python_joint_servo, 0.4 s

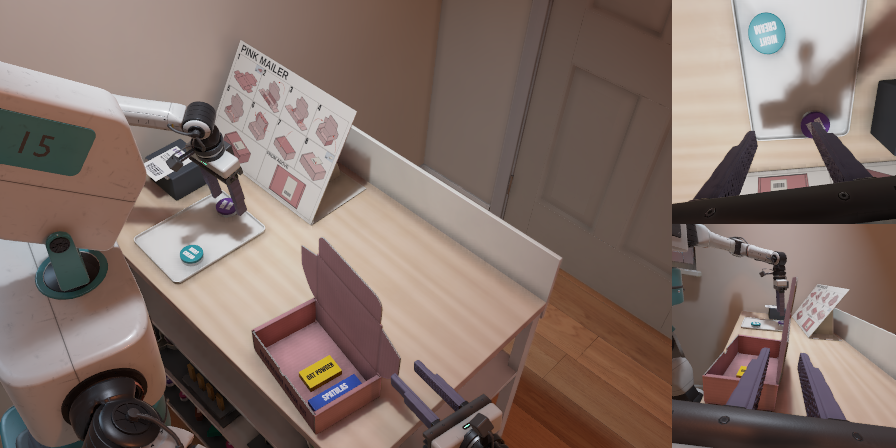R joints 63 47 -72 45 -21 95 -105, 523 -231 171, -8 99 -14, 100 8 0, 40. L joints 98 76 -105 108 -98 76 -128, 450 410 97, 16 5 -99, -31 95 0, 76. Torso joints 358. Base. Camera 62 -796 1274, 34 61 -71, 87 -49 0
right.servo_j([1.102, 0.813, -1.255, 0.793, -0.374, 1.657, -1.831])
right.gripper.move(0.040)
left.servo_j([1.713, 1.323, -1.833, 1.885, -1.711, 1.332, -2.239])
left.gripper.move(0.076)
torso.move(0.358)
base.move(0.000, 0.000, 0.000)

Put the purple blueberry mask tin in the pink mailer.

left.servo_j([1.631, 1.373, -1.849, 1.749, -1.739, 1.210, -2.386])
